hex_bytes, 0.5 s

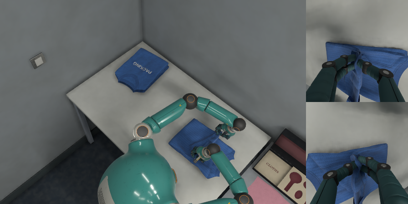R 251 1693 746, -26 93 26, -65 -37 67, 1, tips 0 -7 144, 12 10 147, -12 13 145. L 411 1690 897, -25 93 26, 65 36 -67, 0, tips 0 8 142, 12 -9 145, -12 -9 145. Base. Camera 1801, 0 83 56, 100 0 0

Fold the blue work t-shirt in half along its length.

8026778A27367F87FCFFF8008008008008008008008008007FC98C8A88CE8017FEFFF800800800800800800800800800800800800
